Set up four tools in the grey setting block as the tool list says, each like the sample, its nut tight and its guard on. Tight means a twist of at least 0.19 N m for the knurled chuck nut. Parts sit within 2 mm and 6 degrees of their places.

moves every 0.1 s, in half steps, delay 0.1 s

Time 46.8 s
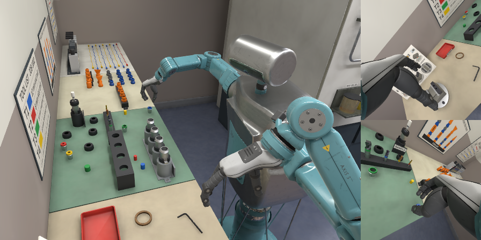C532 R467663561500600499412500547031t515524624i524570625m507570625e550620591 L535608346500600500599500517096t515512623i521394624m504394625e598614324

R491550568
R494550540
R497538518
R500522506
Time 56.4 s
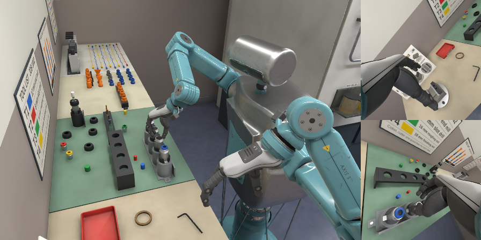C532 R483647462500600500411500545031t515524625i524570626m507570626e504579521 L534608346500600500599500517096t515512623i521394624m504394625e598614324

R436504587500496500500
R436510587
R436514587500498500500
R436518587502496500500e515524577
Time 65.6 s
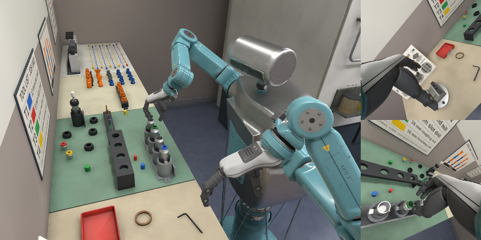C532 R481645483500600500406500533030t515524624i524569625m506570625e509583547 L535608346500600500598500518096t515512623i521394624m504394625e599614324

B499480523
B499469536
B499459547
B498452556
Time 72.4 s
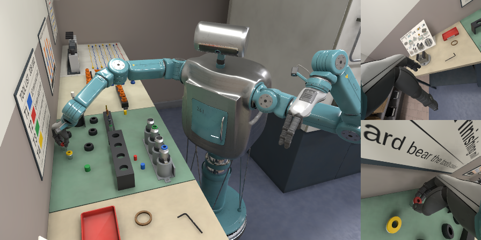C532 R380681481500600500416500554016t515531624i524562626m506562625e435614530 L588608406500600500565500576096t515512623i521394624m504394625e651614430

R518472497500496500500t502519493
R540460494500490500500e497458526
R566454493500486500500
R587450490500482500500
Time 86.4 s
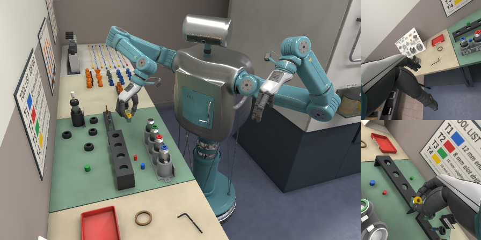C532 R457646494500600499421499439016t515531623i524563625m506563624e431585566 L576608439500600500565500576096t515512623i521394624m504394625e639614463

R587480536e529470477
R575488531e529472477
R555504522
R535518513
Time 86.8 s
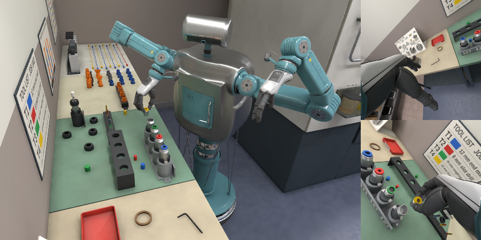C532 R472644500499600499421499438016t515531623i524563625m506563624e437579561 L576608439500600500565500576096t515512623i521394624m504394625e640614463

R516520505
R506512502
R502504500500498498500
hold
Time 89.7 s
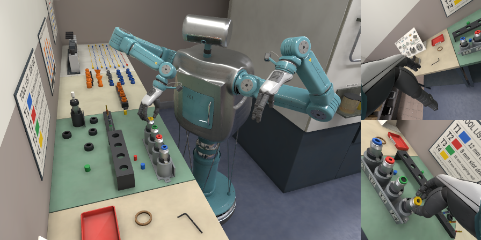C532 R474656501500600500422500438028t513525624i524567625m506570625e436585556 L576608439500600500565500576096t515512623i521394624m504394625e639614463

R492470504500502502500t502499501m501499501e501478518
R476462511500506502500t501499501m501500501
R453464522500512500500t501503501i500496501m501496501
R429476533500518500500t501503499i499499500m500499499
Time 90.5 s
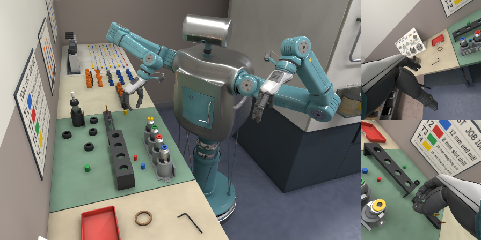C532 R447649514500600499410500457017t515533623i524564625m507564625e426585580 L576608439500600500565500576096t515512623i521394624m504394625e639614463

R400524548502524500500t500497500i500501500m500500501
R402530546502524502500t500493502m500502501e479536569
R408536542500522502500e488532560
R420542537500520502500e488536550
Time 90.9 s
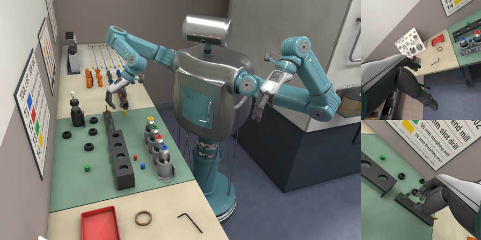C532 R427655523500600500404500473022t515528624i524565625m506565625e422593595 L576608439500600500565500576096t515512623i521394624m504394625e639614463

R441546528500514500500t500499500e491534534
R465546517500508500500
R486536507500504502500
R496524502
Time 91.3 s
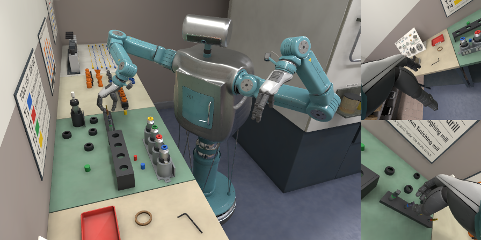C532 R420664526500600500402500479022t515528624i524566625m506565625e420599599 L576608439500600500565500576096t515512623i521394624m504394625e639614463

hold
hold
hold
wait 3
R502510500
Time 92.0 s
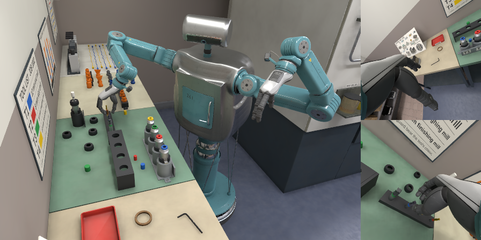C532 R420664526500600500402500478022t515528624i524566625m506565625e420600599 L576608439500600500565500576096t515512623i521394624m504394625e639614463

R502522500
R500536500
R500546500
R500546500
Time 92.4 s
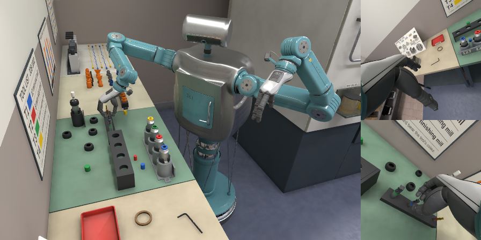C532 R421671526500600500402500479022t515528624i524566625m506565625e419603597 L576608439500600500565500576096t515512623i521394624m504394625e639614463

R500540500t500503500i500498500m500497500
R500528500t500505500i500496500m500495500
R500516500i500496500
R500508500t500502500i500499500m500499500
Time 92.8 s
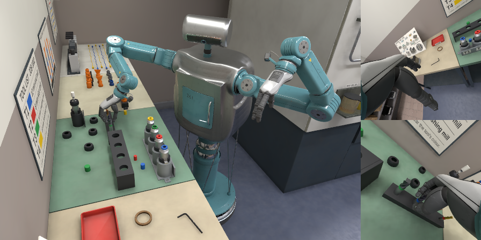C532 R421678526500600500402500479015t515532624i524562625m506561625e419606596 L576608439500600500565500576096t515512623i521394624m504394625e639614463

Rt500506498i500497499m500497498
Rt500501500i500499500m500499500
Rt500504499i500498500m500497499
Rt500501501i500497501m500497501
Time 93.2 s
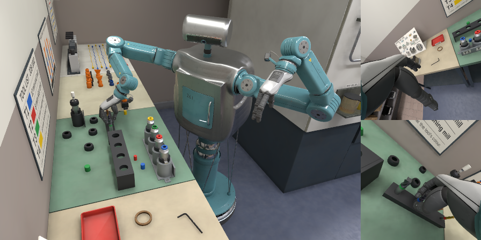C532 R421678526500600500402500478010t515535624i524561625m506559625e418606596 L576608439500600500565500576096t515512623i521394624m504394625e639614463

Rt500502500i500496500m500496500
Rt499502501i500495500m500496501
Rt500499500i500494500m500499500
Rt500502499i500499499m500499499
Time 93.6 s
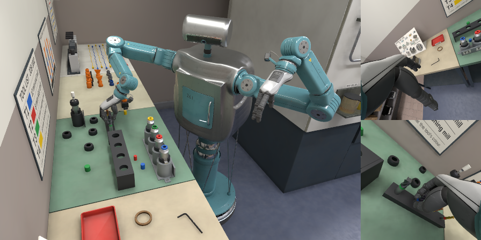C532 R420678526500600500402500478006t515536625i524557626m506556626e418606596 L576608439500600500565500576096t515512623i521394624m504394625e639614463

Rt501506498i499498499m500498498
Rt501509497i499498498m500497498
Rt501507498i499498499
Ri499497499
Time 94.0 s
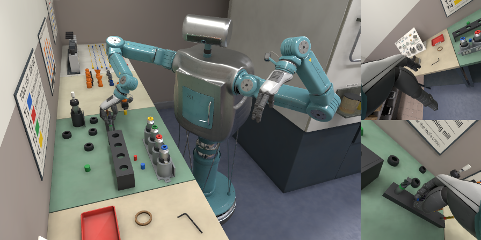C532 R421678526500600500402500478004t516537624i524557625m507556625e418606596 L576608439500600500565500576096t515512623i521394624m504394625e639614463

Ri499496499
hold
Rm499497499
Rt500507498
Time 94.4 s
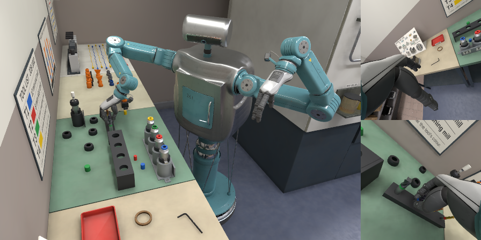C532 R421678526500600500402500478004t516537624i524557625m506556625e418606596 L576608439500600500565500576096t515512623i521394624m504394625e639614463

R500492500m500496499e502492498
R500482500e502484504
R500462500i499495498
R500440500t501507498
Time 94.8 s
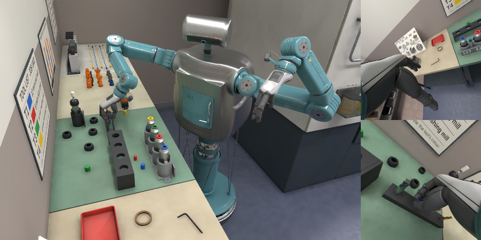C532 R420674526500600500402500478004t515537624i524557625m507555625e419604597 L576608439500600500565500576096t515512623i521394624m504394625e639614463

R504422496500498500500
R510418490500496500500t501509497m499496498
R523422475500488500500e510460492
R542426456500480500500e513452471
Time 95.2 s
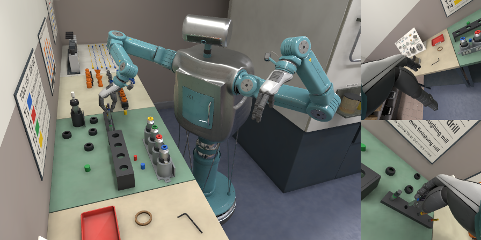C532 R423658524500600499403500474003t515537624i524556625m506555625e421597598 L576608439500600500565500576096t515512623i521394624m504394625e640614463

R557434440502472500500e514454453
R565444429502466500500e516460441
R571454425500464500500e519464437
R573462423500464498500e521470435
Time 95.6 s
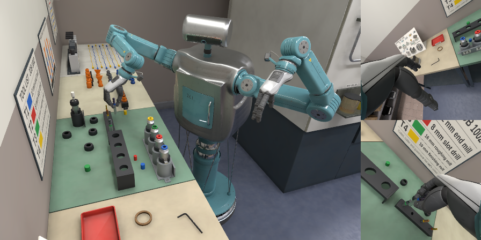C532 R436646510499600500412500453003t515538623i524557625m506554625e424588586 L576608439500600500565500576096t515512623i521394624m504394625e640614463

R575468421500462498500e523474435
R575472419498462500500e525480433
R575476419498462500500e525488433
R575480419500462500500e531488431
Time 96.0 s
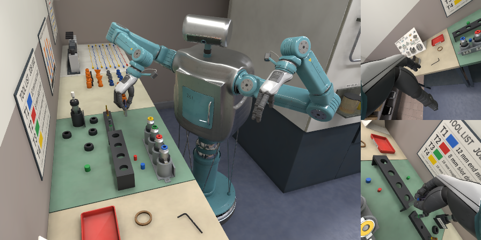C532 R452639493500600500428500431003t515538623i524557625m506554625e430584571 L576608439500600500565500576096t515512623i521394624m504394625e640614463

R577482419500460500500
R577484417498460500500
R577490419498462498500
R575492419498462498500e539508434
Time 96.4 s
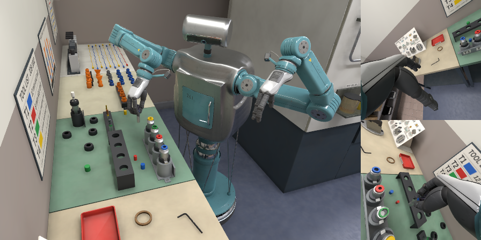C532 R470636474500600501453501412003t515538623i524557625m506554625e437583556 L576608439500600500565500576096t515512623i521394624m504394625e640614463

R575494417498460500500e543512434
R577498417498460500500e549516432
R573504421498462500500e547524436
R567508427498466500500e549526440
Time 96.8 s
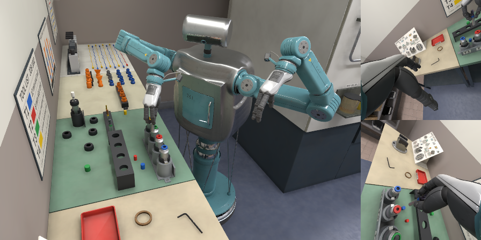C532 R484636458500600501477501403003t515538623i524557625m506554625e447587542 L576608439500600500565500576096t515512623i521394624m504394625e640614463

R552518442498474500500i499494498
R536528461498482498500
R517528479498490500500
R504518492
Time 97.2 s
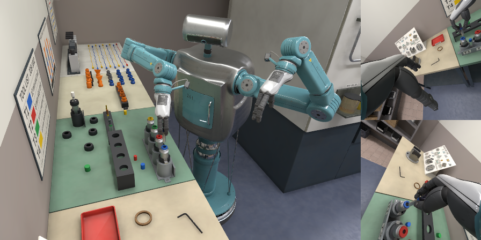C532 R493641449500600500491500400002t515538623i524557625m506554625e453592534 L576608439500600500565500576096t515512623i521394624m504394625e639614463

R500510500
hold
hold
hold
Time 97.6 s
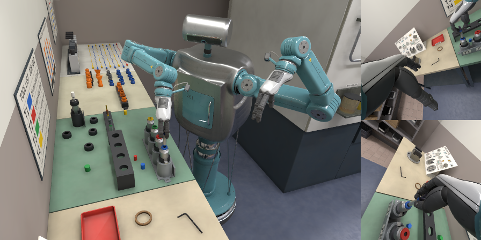C532 R493642449500600500491500400002t515538623i524557625m506554625e453593534 L576608439500600500565500576096t515512623i521394624m504394625e639614463

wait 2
R500504498
R498510498
R498516498
R500516500
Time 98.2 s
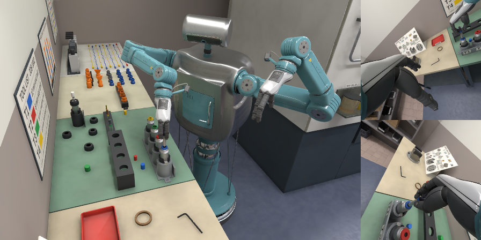C532 R493644449500600500491500400002t515538623i524557625m506554625e453594534 L576608439500600500565500576096t515512623i521394624m504394625e639614463

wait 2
R500500500
hold
Ri498493498m501498499
R500506500
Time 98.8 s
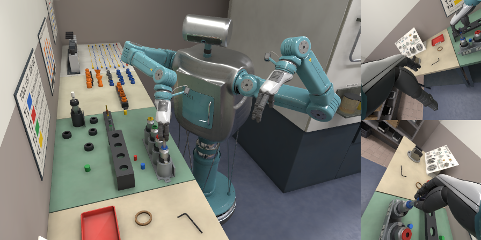C532 R493645449500600500491500400002t515538623i524557625m506554625e453594534 L576608439500600500565500576096t515512623i521394624m504394625e639614463

R500518500
R500526500
R500530502
R500526502
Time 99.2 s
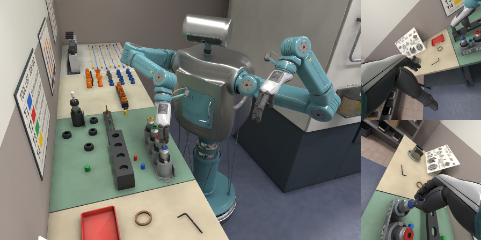C532 R493649449500600500491500400003t515538623i524556626m507554625e452597533 L576608439500600500565500576096t515512623i521394624m504394625e639614463

R500520500e500504498
R500512500
hold
hold
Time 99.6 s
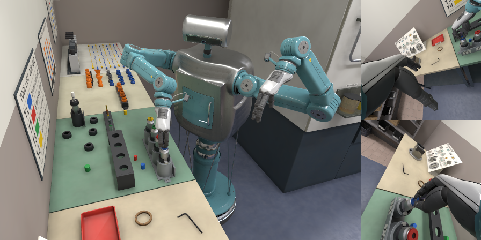C532 R493653449500600500491500400003t515538623i524556626m507554625e452597533 L576608439500600500565500576096t515512623i521394624m504394625e639614463

hold
Rt501506498i498495498m500498499
R500498500t500502500i499498500m500499500
Rt500499500i500501500m500501500
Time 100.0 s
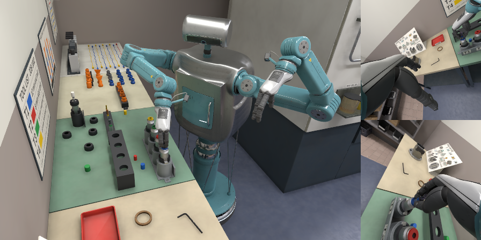C532 R493653449500600500491500400003t516537624i524557626m507554625e452597533 L576608439500600500565500576096t515512623i521394624m504394625e639614463

Rt500499500i500501500m500502500
Rt500498500i500502500m500502500
Rt500498500i500502500m500503500
Rt500494500i500507500m500508500
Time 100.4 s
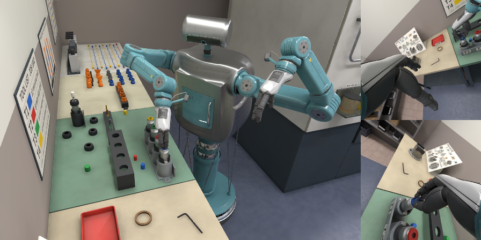C532 R493652449500600500491500400009t515535624i524560626m507558625e452597533 L576608439500600500565500576096t515512623i521394624m504394625e639614463

Rt500494500i500507499m500509500
Ri500505499
hold
R500494500t500499500
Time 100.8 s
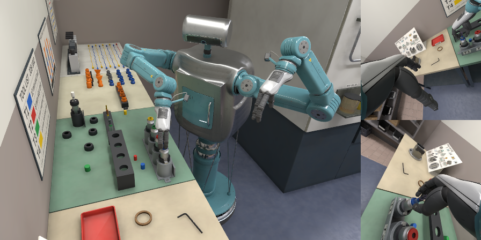C532 R493652449500600500491500400021t515530624i524566625m507566625e452597533 L576608439500600500565500576096t515512623i521394624m504394625e639614463

R500484500
R500464500
R500442500i500499500
R498432502
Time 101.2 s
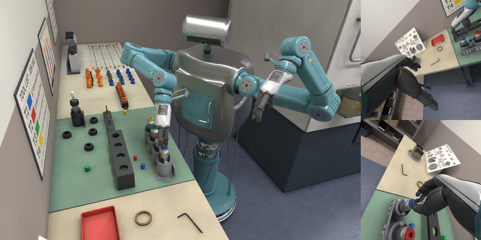C532 R493645449500600500491500400022t515529624i524566625m507566625e453594534 L576608439500600500565500576096t515512623i521394624m504394625e639614463

R496440506e504472510
R485456517i500501500e491472520
R470474537t500504500i499499500m500498500
R454490558t500501500i500499500
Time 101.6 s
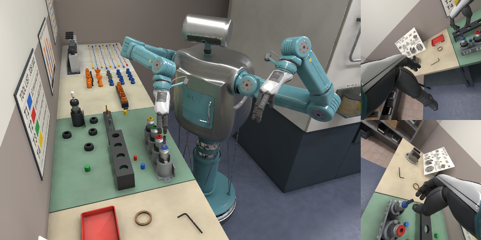C532 R488635455499600500491500400019t515531624i524565625m507565625e450589538 L576608439500600500565500576096t515512623i521394624m504394625e639614463

R441500574t500501500i500499500m500499500
R435506583t500504499i500497499m500498499e429498579
R430510587t500499500i500501500m499500500e432502585
R430514589t500503500i500499500m500499500e436508591
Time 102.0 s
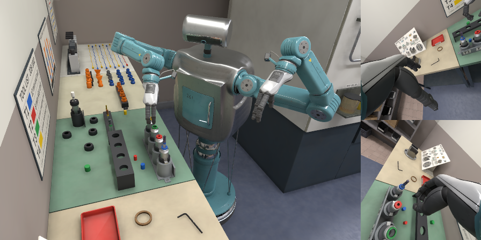C532 R477636470499600499491499400016t515533623i524563625m506563624e435589554 L576608439500600500565500576096t515512623i521394624m504394625e639614463

R430516587t500505499i499498500m500497500e442514594
R430518587t501508498i499496499m500496499e450518596
R430520587t500496501i500500501m500501501
R430520587
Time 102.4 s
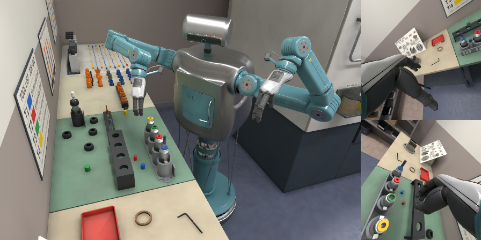C532 R462640488500600499491499400009t516537623i523561625m506561624e424593575 L576608439500600500565500576096t515512623i521394624m504394625e639614463

R430520587
R432520587
R432522587
R432524585
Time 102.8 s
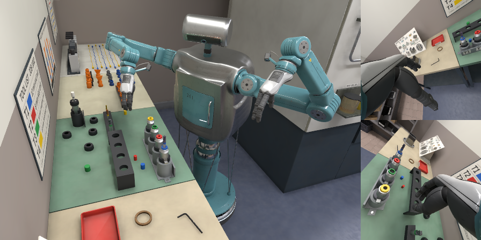C532 R448644507500600499491499400018t515530624i524563626m506564626e420601598 L576608439500600500565500576096t515512623i521394624m504394625e639614463

R432524585
R432524585
R432524585
R432526585
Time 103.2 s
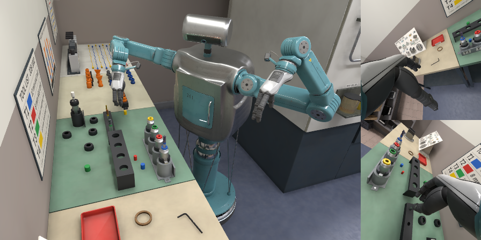C532 R431650527500600499491499400018t515530624i524563626m506564626e423611620 L576608439500600500565500576096t515512623i521394624m504394625e639614463

R432528585
R435530583
R435532583
R437534579e542528556
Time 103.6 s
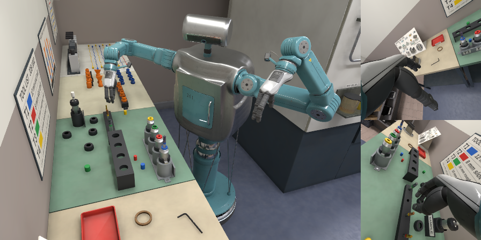C532 R419655543500600499491499400018t515530624i524563626m506564626e432618637 L576608439500600500565500576096t515512623i521394624m504394625e639614463

R443538572e536526544
R458540554e527520529
R475540531e515512517
R487534515
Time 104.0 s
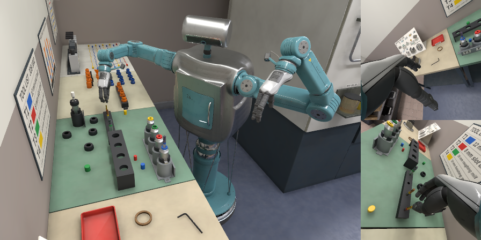C532 R410664554500600499491499400018t515530624i524563626m506564626e438622644 L576608439500600500565500576096t515512623i521394624m504394625e640614463

R494520506
R498508500
hold
hold
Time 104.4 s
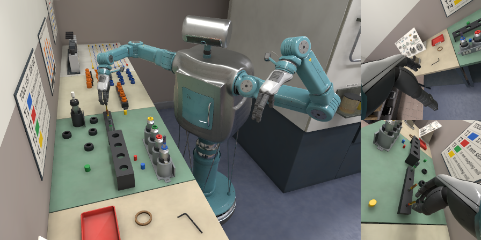C532 R409666555500600500491500400018t515530624i524563626m506564626e438623645 L576608439500600500565500576096t515512623i521394624m504394625e640614463

R500500500
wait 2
R502516500
R502532498
R502548500
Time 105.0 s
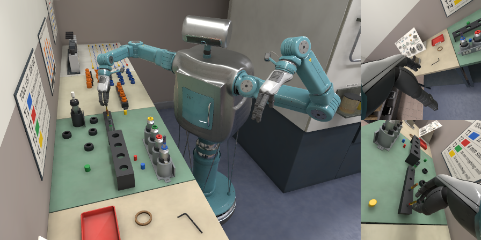C532 R410670555500600500491500400018t515530624i524563626m506564626e438623645 L576608439500600500565500576096t515512623i521394624m504394625e640614463

R500552500t500503500i500497500m500497500
R500538500t500504499i500497499m500498499
R500520500t500503500m500497500
Rt500503499i500498499m500498499
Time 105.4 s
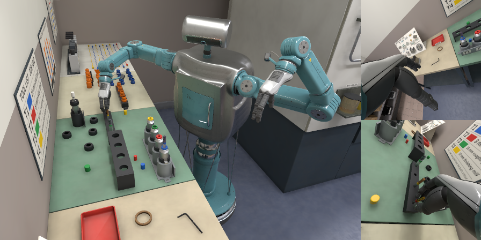C532 R410678555500600500491500400012t515533624i524560625m506561625e438623645 L576608439500600500565500576096t515512623i521394624m504394625e640614463

Rt500504499i500498500m500498499
Rt500501500i500501501m500499500
Rt500502500i499500500m500499500
Rt500501501i500497500m500497501
Rt500503501i500495500m500496501
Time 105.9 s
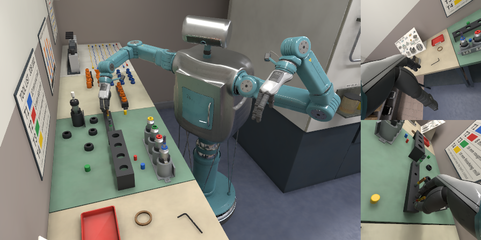C532 R410678555500600500491500400008t515536624i523559625m506559625e438623645 L576608439500600500565500576096t515512623i521394624m504394625e640614463

Rt500503500m500496500
Rt500505500i500495500m500494500
Rt500505500i500495500m500494500
Rt500502499i500499499m500499499
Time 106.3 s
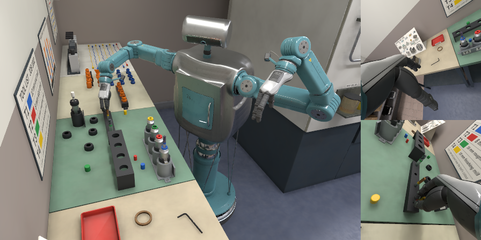C532 R410678555500600500491500400000t516539625i524554626m507553626e438623645 L576608439500600500565500576096t515512623i521394624m504394625e640614463

Rt500505498i499498499m500499498
hold
Rt500506498i499496499m500497499
hold
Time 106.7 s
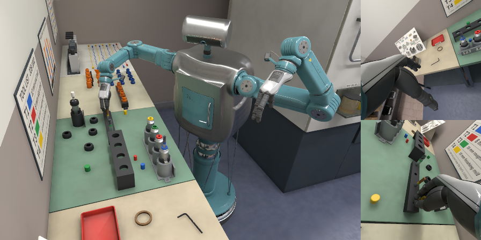C532 R410678555500600500491500400000t515540624i524554626m507554625e438623645 L576608439500600500565500576096t515512623i521394624m504394625e640614463

hold
R500490500
R500474500
R500452500
